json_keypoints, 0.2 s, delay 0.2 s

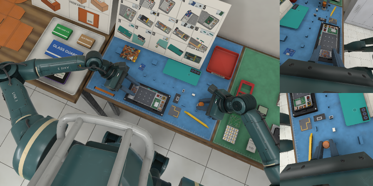R 434 -195 22, 0 50 -87, 100 -1 0, 20. L 385 86 36, -1 -77 -64, -100 1 1, 37. Base. Camera 128 -62 949, 26 12 -96, 40 -92 -1
{"right": {"points": [434.2, -254.5, 126.4, 414.2, -194.5, 22.4, 454.6, -194.8, 22.4]}, "left": {"points": [386.9, 178.0, 113.3, 357.2, 86.2, 36.6, 413.7, 85.7, 36.1]}, "base": [0.0, 0.0, 0.000]}

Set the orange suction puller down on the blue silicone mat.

{"right": {"points": [433.8, -253.6, 126.9, 424.4, -194.5, 22.5, 444.4, -194.6, 22.5]}, "left": {"points": [386.3, 176.6, 113.1, 356.6, 84.7, 36.5, 413.1, 84.4, 35.9]}}
